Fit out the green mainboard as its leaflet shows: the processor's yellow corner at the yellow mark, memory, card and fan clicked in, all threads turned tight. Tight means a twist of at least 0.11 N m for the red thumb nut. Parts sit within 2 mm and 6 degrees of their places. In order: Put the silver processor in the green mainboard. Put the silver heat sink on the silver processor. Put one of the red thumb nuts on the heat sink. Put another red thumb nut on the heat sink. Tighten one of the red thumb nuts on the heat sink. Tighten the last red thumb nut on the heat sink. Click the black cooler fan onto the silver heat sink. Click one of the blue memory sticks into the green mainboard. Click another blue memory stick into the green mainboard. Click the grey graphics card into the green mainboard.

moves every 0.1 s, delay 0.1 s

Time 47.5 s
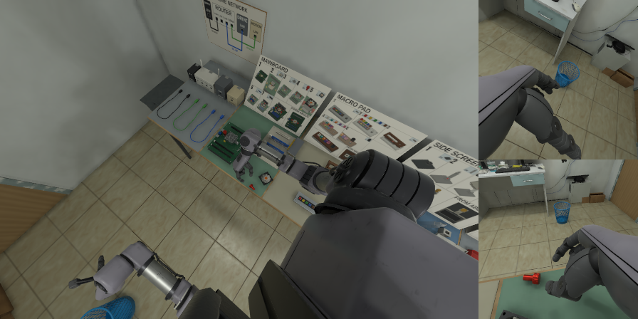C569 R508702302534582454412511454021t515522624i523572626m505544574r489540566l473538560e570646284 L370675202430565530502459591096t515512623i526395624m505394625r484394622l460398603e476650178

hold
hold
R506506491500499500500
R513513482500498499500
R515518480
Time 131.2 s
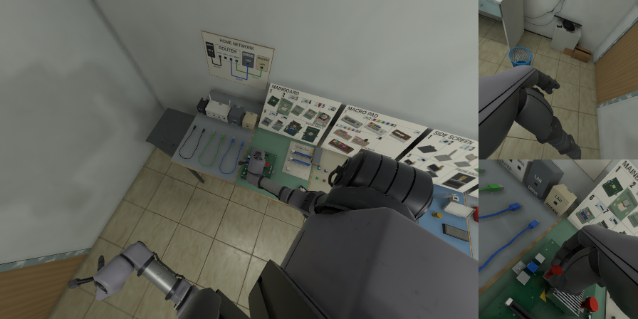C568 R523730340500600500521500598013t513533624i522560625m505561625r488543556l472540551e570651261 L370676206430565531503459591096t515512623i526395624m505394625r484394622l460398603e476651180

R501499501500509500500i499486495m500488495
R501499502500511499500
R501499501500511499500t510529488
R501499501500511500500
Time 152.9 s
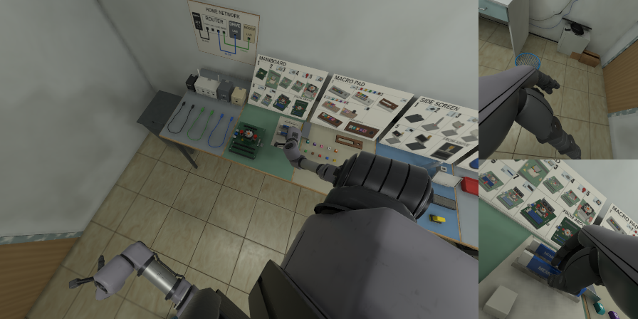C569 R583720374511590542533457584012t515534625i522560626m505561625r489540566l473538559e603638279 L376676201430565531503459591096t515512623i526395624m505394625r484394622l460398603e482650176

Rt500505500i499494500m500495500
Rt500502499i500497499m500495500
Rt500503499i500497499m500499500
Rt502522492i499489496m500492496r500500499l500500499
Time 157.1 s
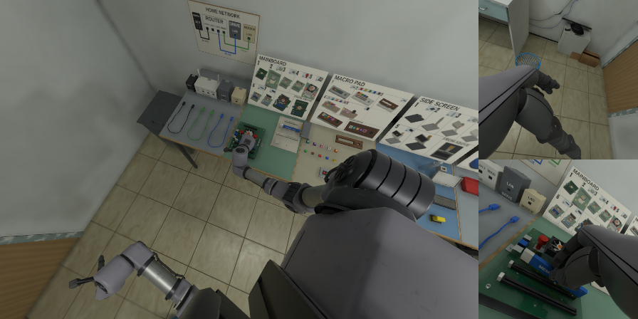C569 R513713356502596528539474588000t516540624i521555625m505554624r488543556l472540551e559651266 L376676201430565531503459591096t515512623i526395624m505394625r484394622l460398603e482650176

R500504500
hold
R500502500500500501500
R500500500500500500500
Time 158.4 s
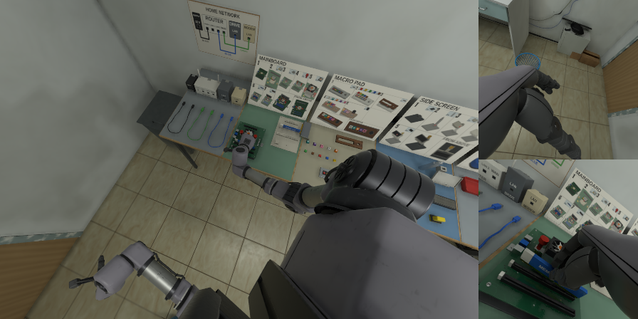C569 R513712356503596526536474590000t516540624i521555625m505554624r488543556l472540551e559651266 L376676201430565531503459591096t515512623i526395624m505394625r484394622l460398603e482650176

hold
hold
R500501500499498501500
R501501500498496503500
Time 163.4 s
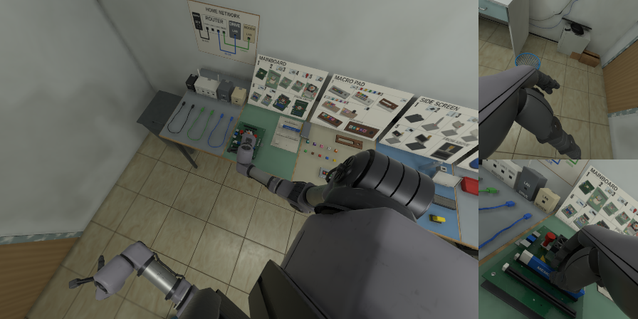C569 R513713356496598520526482595007t515538623i522561626m505559624r488543556l472540551e564651266 L376676201430565531503459591096t515512623i526395624m505394625r484394622l460398603e482650176

R500490500t500498501i500499500r500499504l500499503
R500494500t500497501m500499501r500498506l501498505
Rr500497507l501498506
R500500500i500499499r500499505l500499505
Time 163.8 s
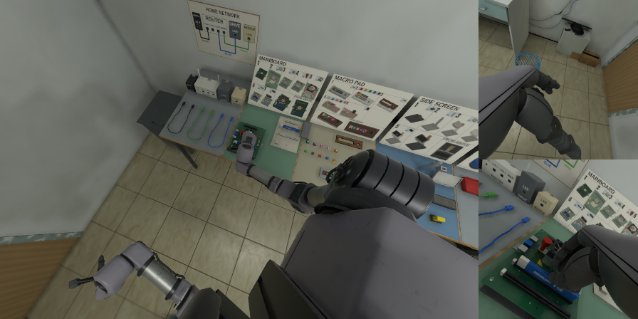C569 R513711356497598520526482595008t515536624i522560626m505558625r489540562l473538556e565651266 L376676201430565531503459591096t515512623i526395624m505394625r484394622l460398603e482650176

Rt500499500r500500504
Rm500501500l500500502
hold
R505495502t500496500i500504500m500504500
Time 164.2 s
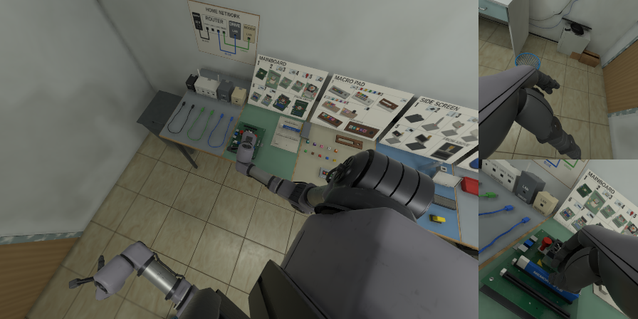C569 R513711356497598520526482595009t515535624i522559625m505559625r489540565l473538559e565651266 L376676201430565531503459591096t515512623i526395624m505394625r484394622l460398603e482650176

R515486506501501499500t500495500m500504500
R529479511503502499500
R542478515504502498500m500502500
R550483518504502498500
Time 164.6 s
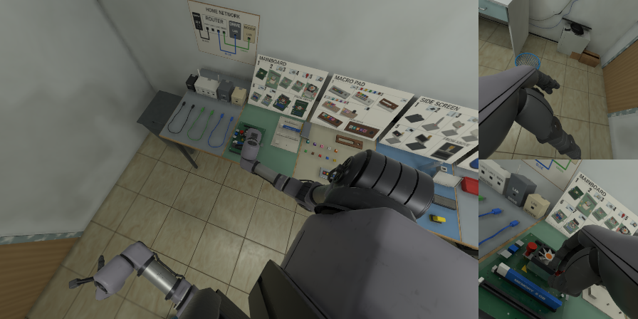C569 R524703360499597523528478594017t515531624i522563625m505563625r489540565l473538559e576650268 L376676201430565531503459591096t515512623i526395624m505394625r484394622l460398603e482650176

R555491520504502498500
R556498521505502497500
R557501521505502497500
R559501521505503498500
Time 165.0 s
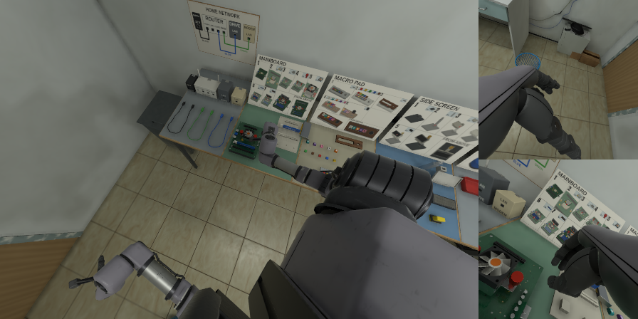C569 R546701368502596529529472591018t515530624i522563625m505563625r489540565l473538559e592645274 L376676201430565531503459591096t515512623i526395624m505394625r484394622l460398603e482650176

R558500521505503498500
R558500521506502497500
R557502521505502497500
R554508519505503498500
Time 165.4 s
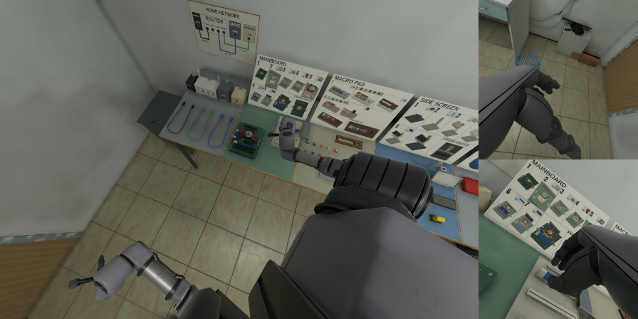C569 R571701377507593536531464588018t515530624i522563625m505563625r489540565l473538559e609633282 L376676201430565531503459591096t515512623i526395624m505394625r484394622l460398603e482650176

R550517518505503498500
R537521513503502498500
R525519509502501499500
R514512505
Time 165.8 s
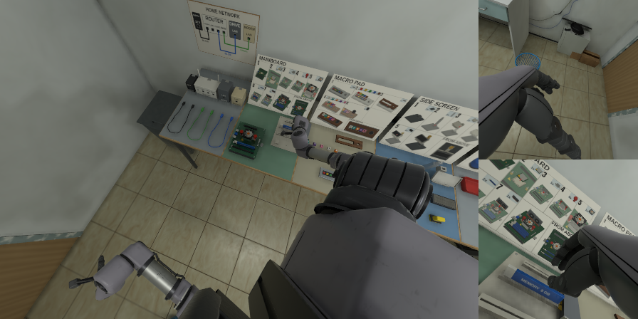C569 R590707384510591541533458585018t515530624i522563625m505563625r489540566l473538559e613628286 L376676201430565531503459591096t515512623i526395624m505394625r484394622l460398603e482650176

R506505501
hold
R499500500
hold
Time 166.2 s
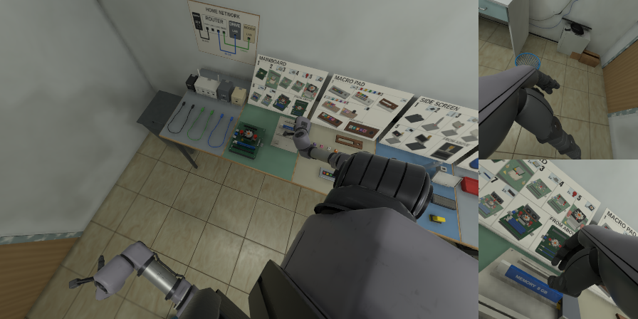C569 R593710385510590541533458584018t515530624i522563625m505563625r489540566l473538559e612629287 L376676201430565531503459591096t515512623i526395624m505394625r484394622l460398603e482650176

R496504502
R490511504500500499500
R487516505
R489518505
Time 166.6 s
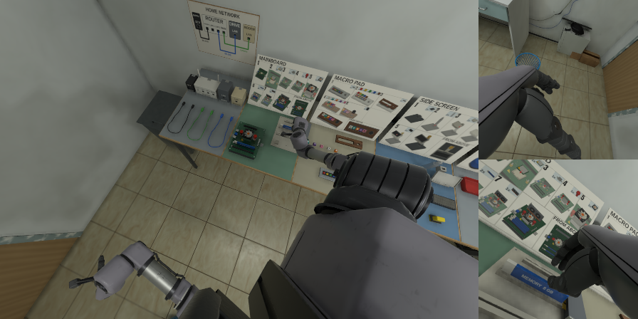C569 R589714386511590541533457584018t515530624i522563625m505563625r489540566l473538559e606633287 L376676201430565531502459591096t515512623i526395624m505394625r484394622l460398603e482650176

R494517503
R497515501
R499510500
R500504500
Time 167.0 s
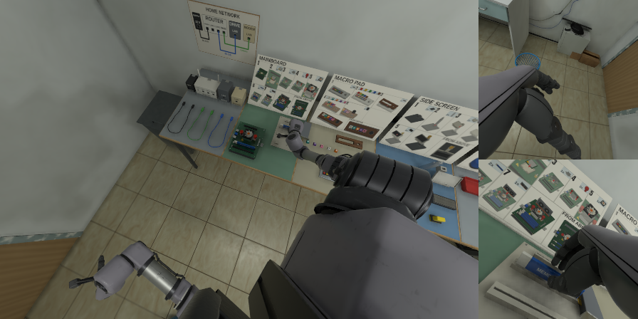C569 R588720387511590542533457584018t515530624i522563625m505563625r489540566l473538559e599637288 L376676201430565531503459591096t515512623i526395624m505394625r484394622l460398603e482650176

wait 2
Rt500501500i500499500m500498500
Rt500504500i500496500m500495500
hold
Rt500504500i500496500m500495500
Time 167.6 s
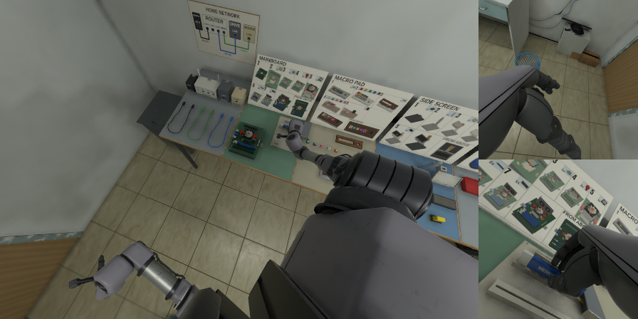C569 R588720387511590541533457584015t515532624i522562625m505561625r489540566l473538559e599637289 L376676201430565531503459591096t515512623i526395624m505394625r484394622l460398603e482650176

Rt500504500i500496500m500495500
Ri500496500m500495500
Ri500496500m500497500
Rt500499500i500495500m500500499
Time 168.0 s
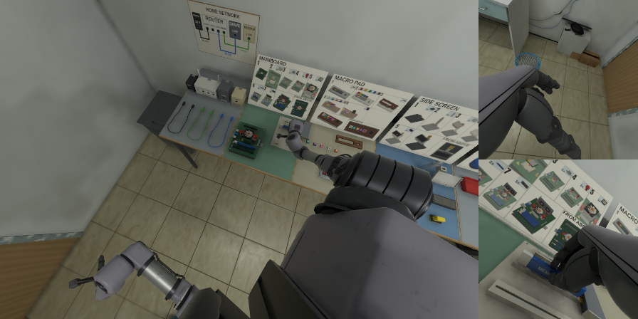C569 R588720387511590541533457584006t515535624i521557625m505556626r489540566l473538559e599637289 L376676201430565531503459591096t515512623i526395624m505394625r484394622l460398603e482650176

Rt502518494i499492497m500491496r500500499l500500499
Rt505535482i499484492m500483490r500500497l500500497
R500499500t508547470i498478487m500477486
R501491500t508545471r500500497
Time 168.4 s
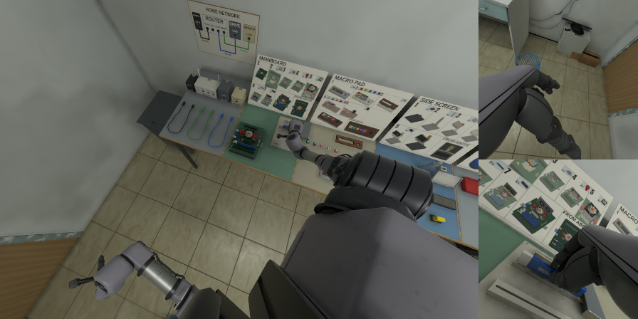C569 R588720387511590541533458584001t515538624i521554625m505554625r489541564l473538557e599637288 L376676201430565531503459591096t515512623i526395624m505394625r484394622l460398603e482650176

R501482501501500500500i498477488m500477485r500500497l500500498
R500476501t508543472i498476487l500500498
R500475500r500500497l500500498
R499478500l500501498
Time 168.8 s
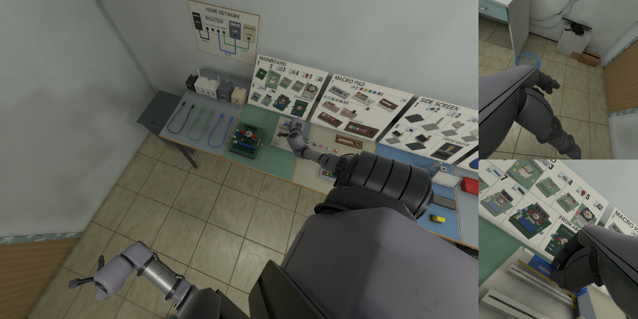C569 R588712387511590542533457584000t514539623i521555625m505554625r489541560l473538555e607633288 L376676201430565531503459591096t515512623i526395624m505394625r484394622l460398603e482650176

R500483500r500501497l500501498
R500490500
Rr500501498l500501498
hold
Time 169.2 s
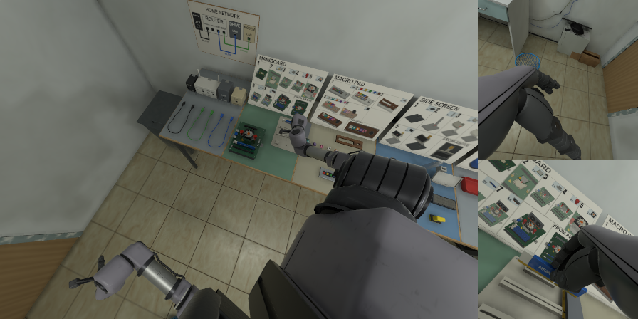C569 R588706387511590542533457584000t514539623i521555625m505554625r488541557l473539553e611630288 L376676201430565531503459591096t515512623i526395624m505394625r484394622l460398603e482650176

R499500500
Rr500501499l500501499
B505502496
B513506488
B524510479
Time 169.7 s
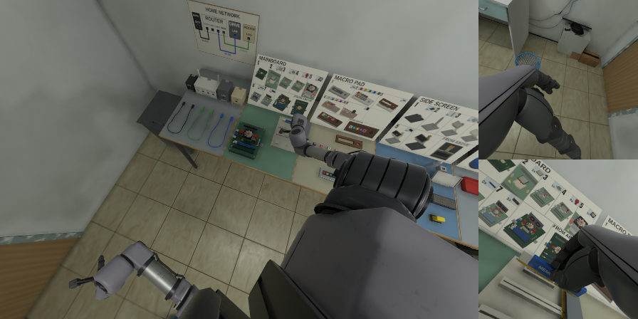C569 R588706387511590542533457584000t514539623i521555625m505554625r488543556l472540551e609630287 L375676203430565531503460591096t515512623i526395624m505394625r484394622l460398603e479650178

B533513472
B542517465
B549519459
B554521454
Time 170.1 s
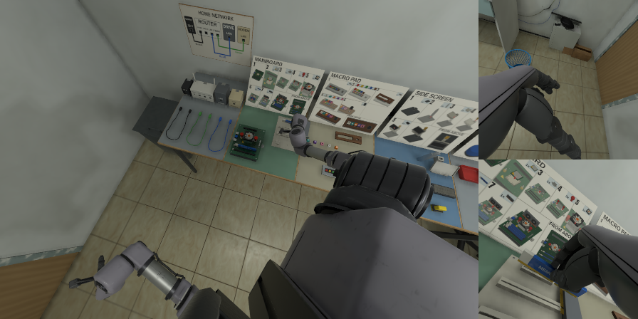C569 R584707391512590542535457583000t514539623i521555625m505554625r488543555l472540551e603631291 L368677211431565532505459591096t515512623i526395624m505394625r484394622l460398603e470651185

B560523449
B563524446
B564524445
B562523446
